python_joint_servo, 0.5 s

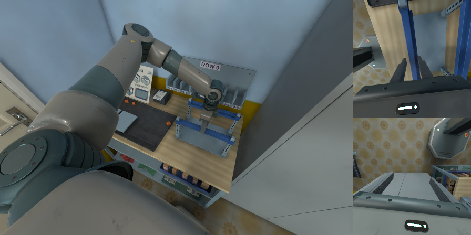R joints -4 105 -21 130 86 -62 39, 361 -495 1041, 0 0 -100, 0 100 0, 128. L joints 98 32 -121 106 89 -62 -9, 570 165 980, 0 0 -100, 99 14 0, 39. Torso joints 851. Base. Head 34 49. Camera 120 42 1573, 54 37 -75, 56 -83 0
right.servo_j([-0.064, 1.826, -0.360, 2.275, 1.495, -1.082, 0.686])
right.gripper.move(0.128)
left.servo_j([1.703, 0.552, -2.118, 1.851, 1.548, -1.082, -0.160])
left.gripper.move(0.039)
torso.move(0.851)
base.move(0.000, 0.000, 0.000)
head.move(0.600, 0.850)

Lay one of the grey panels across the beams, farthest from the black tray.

right.servo_j([-0.064, 1.825, -0.359, 2.276, 1.494, -1.083, 0.686])
left.servo_j([1.826, 0.613, -2.132, 1.983, 1.517, -1.178, 0.005])
left.gripper.move(0.076)
base.move(0.000, 0.000, -0.001)
head.move(0.598, 0.850)
